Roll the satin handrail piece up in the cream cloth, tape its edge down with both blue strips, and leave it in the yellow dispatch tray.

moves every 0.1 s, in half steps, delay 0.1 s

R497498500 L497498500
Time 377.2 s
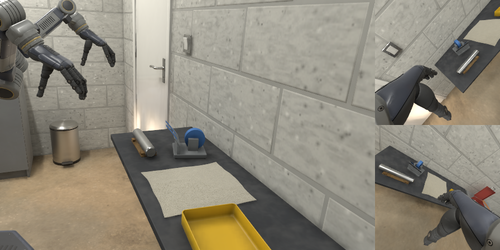C519 R413549455500600500599500510096t515488623i521606624m504606625r487607622l472604602e352551491 L408542561500600500400500490096t515512623i521394624m504394625r487393622l472396602e345535513

B501498501
B504494502
B508487504
B513481505
B517475507
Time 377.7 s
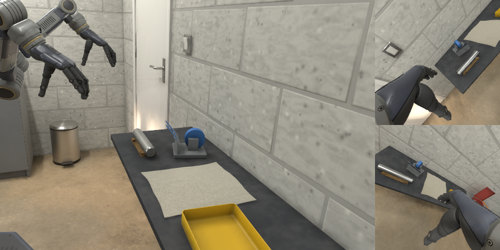C519 R416549453500600500599500511096t515488623i521606624m504606625r487607622l472604602e356551487 L411541558500600500401500489096t515512623i521394624m504394625r487393622l472396602e348535509

B521469509
B524463511
B527459512
B530455513
B532452515
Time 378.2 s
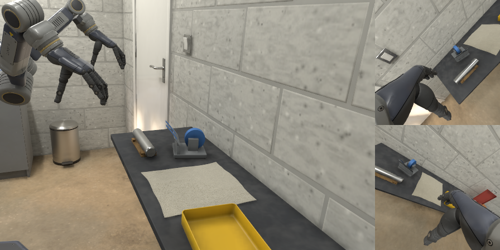C519 R433549441500600500599500515096t515488623i521606624m504606625r487607622l472604602e368551475 L423542546500600500401500485096t515512623i521394624m504394625r487393622l472396602e360535497

B534449516
B536446516
B538444517
R499500499 B539442517
B539442517
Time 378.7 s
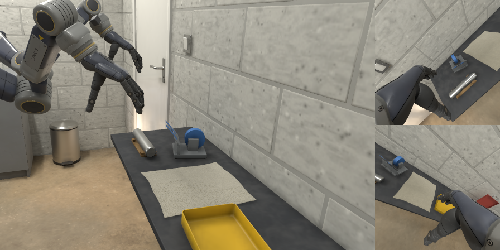C519 R459549424500600500598500521096t515488623i521606624m504606625r487607622l472604602e393551455 L443541528500600500402500479096t515512623i521394624m504394625r487393622l472396602e383535476

B539442517
B538443517
B537445517
B535447516
B533450515
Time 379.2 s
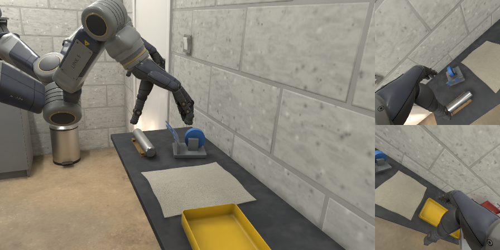C519 R492550406500600500596500528096t515488623i521606624m504606625r487607622l472604602e426551430 L469542508500600500404500472096t515512623i521394624m504394625r487393622l472396602e415535450

B531453514
B529457513
B526462512
B522467510
B518472508
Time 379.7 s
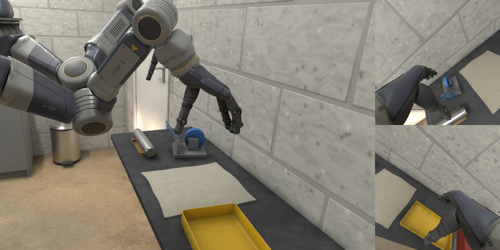C519 R513550396500600500595500532096t515488623i521606624m504606625r487607622l472604602e443551419 L485542497500600500405500468096t515512623i521394624m504394625r487393622l472396602e432535438

B515478507
B511484505
B506490503
hold
hold
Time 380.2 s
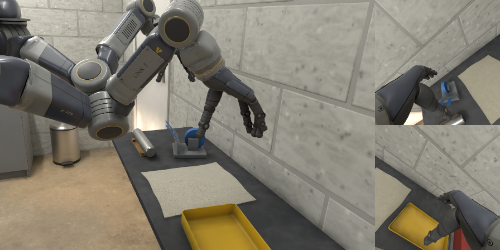C519 R522550392500600500594500534096t515488623i521606624m504606625r487607622l472604602e454551412 L492542493500600500406500466096t515512623i521394624m504394625r487393622l472396602e442535431

hold
hold
hold
hold
hold
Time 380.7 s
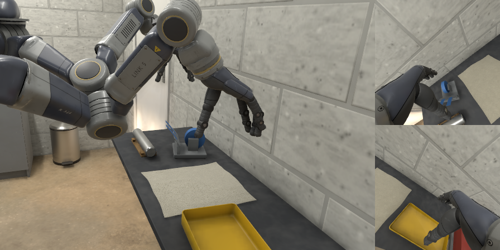C519 R521550392500600500594500534096t515488623i521606624m504606625r487607622l472604602e454551412 L491542493500600500406500466096t515512623i521394624m504394625r487393622l472396602e442535431

hold
hold
R489508506500496500500t500503501i500499500m500499500r500498500l500499501 L490510507t500499500i500501500m500501500r500501500l500501500
R477522511501490499500t500509502i500495501m500497500r500494500l500496502 L483524517t500497501i500503501m500504500r500504500l500503502
R463542520501484499500t500505501i500494501m500495500r500495500l500497502 L470542530t500489503i500507502m500505500l500502501
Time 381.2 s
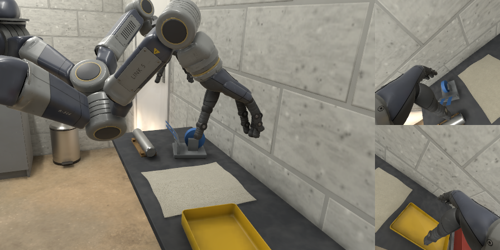C519 R519552393500600500593500538096t515491624i521603625m504605625r488604622l472603603e452553412 L490544495500600500406500466096t515511623i521396625m504395625r488395622l472397603e441537432

R450556527501478496500t500505500i500493501m500491500r500492500l500495502 L460556540500498500500t500495501i500505501r500503500
R441564531501474496500t500503500i500494500m500490500r500495500l500494503 L452566545t500496501i500502501m500500501r500504500l500503502
R439566533503474497500t500508500i500492500r500492500l500494503 L449570548500498500500t500490501i500504501m500502500r500506500l500503502e490540518
R443564531503474497500i500496500m500499500l500495502 L450570549t500498500i500503500m500504500e490538518
R448560527503476497500t500511501i500496501m500498500r500494500l501495502 L452570548501498499500t500500499m500508499r500505500l500504502e489538523
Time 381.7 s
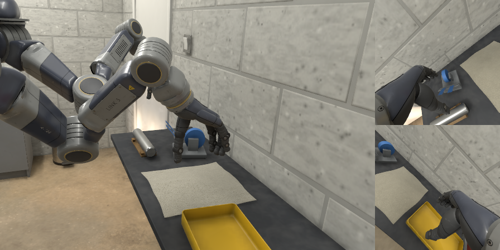C519 R506568401503600502583496556078t515500625i521593625m504594625r488594622l472595607e438566411 L479560506500600500406500465084t515500626i521402627m504399626r488402622l472402606e439546436

R459546521501482499500t500501500i500497500m500497500r500497500l501499500 L452572548t500502499i500500499m500505500r500505500l500503501e486540523
R473528513500488500500t500503500i500497500m500495500r500495500l500495501 L452572548500498500500t500499499i500505499m500505500r500505500l500504502
R486514506m500495500r500496500l500496501 L450570549t500497499i500503499m500505500r500505500
Ri500497500m500495500 L453570547500498500500t500497500i500503500m500505500r500505500l500504502
Rt500502500m500496500 L459570541t500495500i500505500m500505500r500504500e484530524
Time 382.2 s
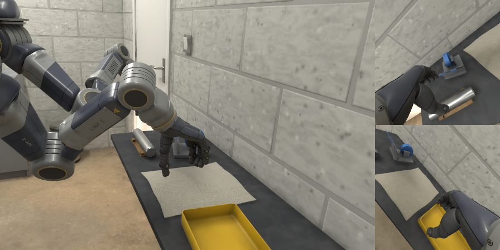C519 R499577405504600503575495566068t515506625i521589626m504589625r488587622l472589609e425575406 L466581520500600500407500463076t515499624i521408625m504408625r488409622l472408608e436557443

Rt500504500i500499500m500499500r500499500 L465568533500498500500t500495500m500504500r500503500e484526516
Rt501518499i500492500m500495500 L477552520i500504500
Rt500501500i500499500m500499500 L490534507t500493500i500503500m500503500
Rt500496500 L496516501t500487500i500507500m500504500
Rt499491500 Lt499500500i500501500m499500500
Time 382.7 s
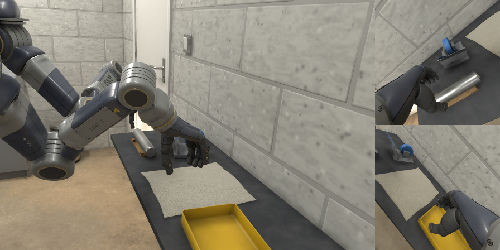C519 R499577405504600503575495566054t516515625i521583626m504584625r488586622l472588609e425575406 L460595527500600500407500462062t515491624i521414625m504414625r488413622l473412610e432564447

Lt500504500i500498500m500499500
Lt500507500m500498500
hold
hold
L497498497
R496498499 L497496497
